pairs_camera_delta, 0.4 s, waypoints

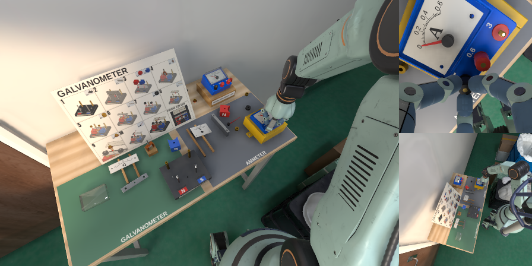R 268 -32 709, -1 53 85, 55 71 -44, 10, tips 0 -13 146, 11 6 145, -12 6 146. Base. Camera 678, 0 -53 -85

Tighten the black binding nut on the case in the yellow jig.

position x=+0 y=+1 z=+0 rotation rx=-0.3 ry=+16.0 rz=+24.9 grip=+1 thumb thumb_x=+0 thumb_y=-2 thumb_z=+0 index index_x=+1 index_y=+1 index_z=+0 middle middle_x=-2 middle_y=+1 middle_z=+0 | base forward=+0 left=+0 turn_left=+0.0
